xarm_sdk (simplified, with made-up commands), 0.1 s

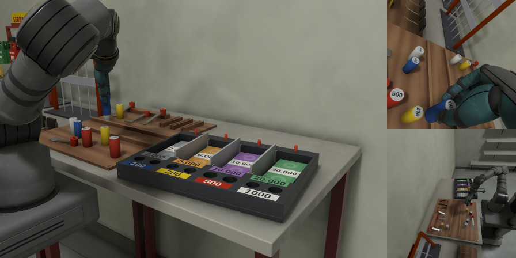R 346 78 136, 1 0 -100, 62 78 0, 15, tips 12 28 106, 18 56 107, 3 57 107. Base. Camera -234 -670 324, 76 59 -29, 61 -79 -1
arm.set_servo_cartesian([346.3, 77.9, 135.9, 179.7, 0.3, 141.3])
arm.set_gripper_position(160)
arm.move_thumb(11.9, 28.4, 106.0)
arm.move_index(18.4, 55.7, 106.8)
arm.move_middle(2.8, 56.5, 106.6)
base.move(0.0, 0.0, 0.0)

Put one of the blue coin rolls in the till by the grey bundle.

arm.set_servo_cartesian([331.7, 9.9, 134.7, 180.2, 0.3, 141.6])
arm.set_gripper_position(6)
arm.move_thumb(12.3, 41.0, 102.4)
arm.move_index(17.8, 50.0, 105.5)
arm.move_middle(3.4, 49.9, 104.4)
base.move(0.0, -0.1, 0.0)
